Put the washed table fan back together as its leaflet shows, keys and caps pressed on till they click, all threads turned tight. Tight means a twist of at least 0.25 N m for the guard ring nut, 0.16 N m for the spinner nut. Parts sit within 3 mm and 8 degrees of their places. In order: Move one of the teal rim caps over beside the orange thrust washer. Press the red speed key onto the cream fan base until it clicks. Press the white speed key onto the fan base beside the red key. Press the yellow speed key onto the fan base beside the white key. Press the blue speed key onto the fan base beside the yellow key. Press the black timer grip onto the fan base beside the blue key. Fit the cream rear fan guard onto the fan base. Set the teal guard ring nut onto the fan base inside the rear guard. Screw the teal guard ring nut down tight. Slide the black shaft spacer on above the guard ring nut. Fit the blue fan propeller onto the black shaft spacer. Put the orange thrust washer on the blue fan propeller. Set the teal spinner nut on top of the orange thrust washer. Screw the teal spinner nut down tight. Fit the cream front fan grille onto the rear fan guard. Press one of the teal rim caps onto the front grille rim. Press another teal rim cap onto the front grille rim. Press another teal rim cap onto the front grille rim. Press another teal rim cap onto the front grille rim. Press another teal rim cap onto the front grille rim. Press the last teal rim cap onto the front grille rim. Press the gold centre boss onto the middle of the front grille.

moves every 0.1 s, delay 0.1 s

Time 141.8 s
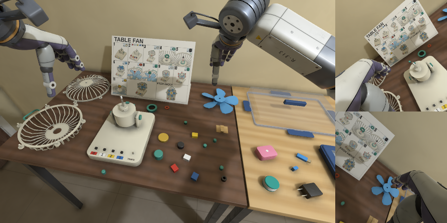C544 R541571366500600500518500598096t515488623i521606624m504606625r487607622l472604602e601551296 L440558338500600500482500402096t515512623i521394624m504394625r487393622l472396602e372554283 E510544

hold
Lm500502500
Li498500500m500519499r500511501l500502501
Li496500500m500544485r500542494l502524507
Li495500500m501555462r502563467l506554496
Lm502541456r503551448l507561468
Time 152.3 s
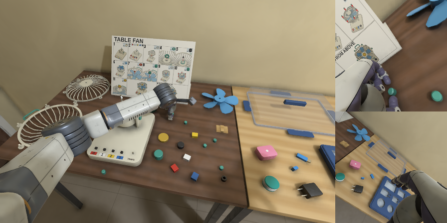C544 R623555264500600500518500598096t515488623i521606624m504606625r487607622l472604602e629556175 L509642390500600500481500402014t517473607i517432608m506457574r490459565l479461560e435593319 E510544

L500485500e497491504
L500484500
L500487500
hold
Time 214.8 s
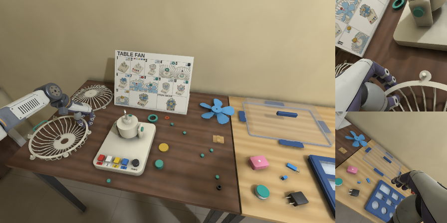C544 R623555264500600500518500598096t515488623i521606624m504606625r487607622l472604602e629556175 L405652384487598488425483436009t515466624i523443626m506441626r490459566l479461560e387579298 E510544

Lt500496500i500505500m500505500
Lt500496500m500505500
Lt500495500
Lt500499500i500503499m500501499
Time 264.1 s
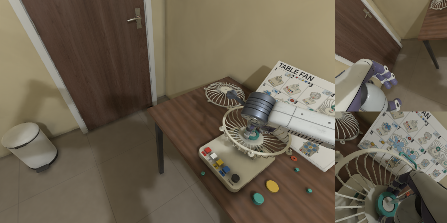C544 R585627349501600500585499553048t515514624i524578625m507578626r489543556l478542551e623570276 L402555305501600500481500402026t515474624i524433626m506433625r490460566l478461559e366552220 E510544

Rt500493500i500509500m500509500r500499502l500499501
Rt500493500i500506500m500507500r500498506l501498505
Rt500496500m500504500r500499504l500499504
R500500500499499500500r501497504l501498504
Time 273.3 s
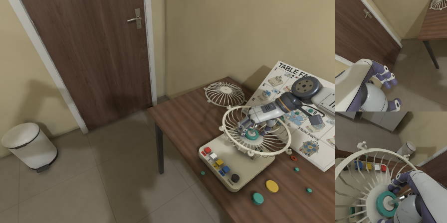C544 R585627349500600501400500496062t515508624i523585625m507585625r490540566l479539559e624570274 L402555305501600500481500402026t515474624i524433626m506433625r490460566l478461559e366552220 E510544

R500499500499454499500t500505500i500495500m500495500
R500499500499475499500m500495500
Rt500499500i500495500m500495500
R502500500i500495500m500495500
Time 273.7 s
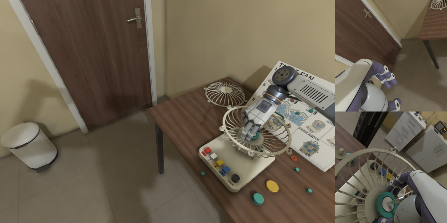C544 R585627349498600500421499439053t515512625i523581625m507580625r490540566l479539559e611569288 L402555305501600500481500402026t515474624i524433626m506433625r490460566l478461559e366552220 E510544

Ri500495500m500495500e500495501
Rt500499500i500495500m500498500
Rt500502500i500499500
Rt500512499i500496499m500495498r500500499l500500499
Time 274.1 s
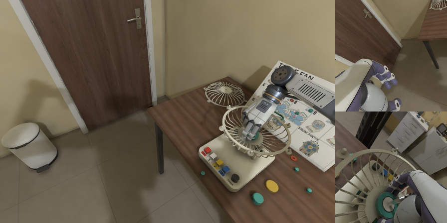C544 R585627349499600500421499439053t515509625i524576626m507577626r490540566l479539559e611568289 L402555305501600500481500402026t515474624i524433626m506433625r490460566l478461559e366552220 E510544

Rt501523497i499490498m499490497r500500497l500500497
Rt502531493i499485497m499485495l501500497
Rt502527494i498485497m499485496r500500497
Rt502529493i498482496m500481495r500500497l501501498
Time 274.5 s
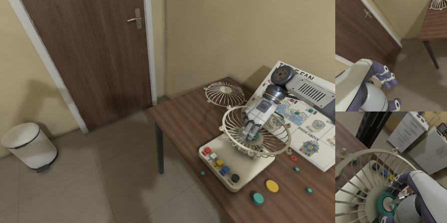C544 R585627349499600500421499439044t515517624i524576625m506576625r490540563l479539557e611568289 L402555305501600500481500402026t515474624i524433626m506433625r490460566l478461559e366552220 E510544

R500500500500516499500l500500498
R501501500500537499500r500500497l500500498
R501501500501554500500t502530492r500500497l500500498e543503459
R502501501501560500500
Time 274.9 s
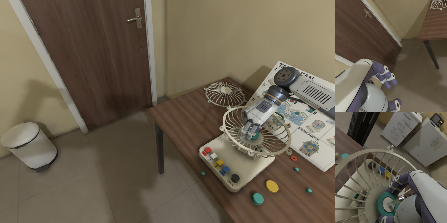C544 R585627349500600500407500463043t515517624i524574625m507575625r491540560l479539554e619569281 L402555305501600500481500402026t515474624i524433626m506433625r490460566l478461559e366552220 E510544

R502501501501562500500r499501498l500501498
R502501501500562501500e535492452
R502501500501557501500
R502501500501551501500r500501499l500501499e520480470
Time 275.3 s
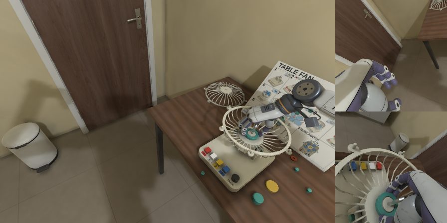C544 R585627349501600500404501529043t515517624i524574625m507575625r490541558l479540552e630568268 L402555305501600500481500402026t515474624i524433626m506433625r490460566l478461559e366552220 E510544

R502501500501545500500
R502501500500543500500
R502501499500540500500r500501499l500501499
R502501499500539500500e503503493
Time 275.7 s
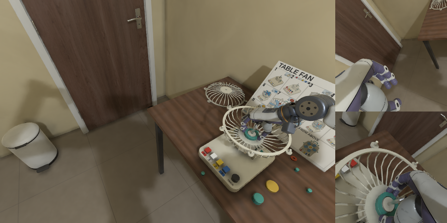C544 R585627349501600500444500583043t516517624i524574625m507575625r490541557l478541551e636560258 L402555305501600500481500402026t515474624i524433626m506433625r490460566l478461559e366552220 E510544

R502502499500541500500e500516497
R502501499500545500500
R502501499501548500500
R502501499500549499500
